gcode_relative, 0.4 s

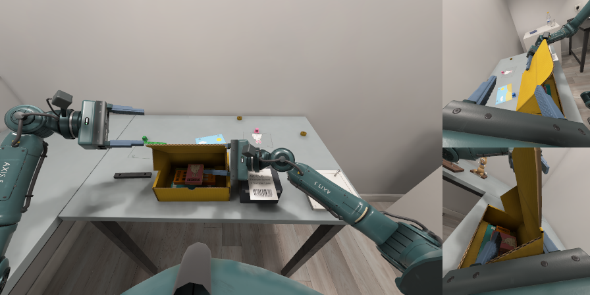R 477 -15 123, 32 93 -19, 72 -11 68, 62. L 509 161 233, 18 -95 -26, -82 0 -57, 78. Base. Head -7 41. Camera 113 -10 488, 75 -9 -66, -12 -99 0

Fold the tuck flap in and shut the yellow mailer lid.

T1 G91 G1 X0.0 Y0.0 Z0.0 A0.0 B0.0 C0.0 S56.7
T2 G91 G1 X-9.1 Y-47.5 Z30.6 A13.5 B4.9 C9.2 S72.4
